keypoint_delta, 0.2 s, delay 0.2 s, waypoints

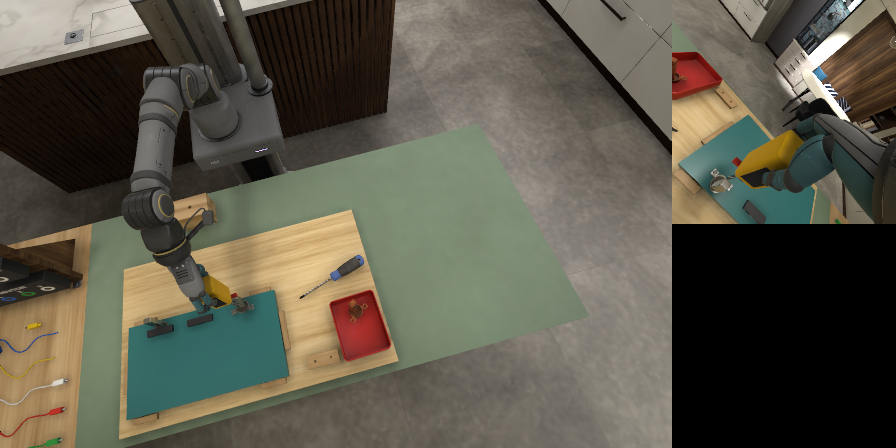R -320 668 168, -2 100 1, 30 1 -95, 36, tips 12 14 105, 17 62 105, 3 63 105. Base. Camera 1774, -7 90 42, 100 8 0

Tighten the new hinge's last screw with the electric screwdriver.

R483499495515500485485499513t503534489i500479493m500489497 B500500500
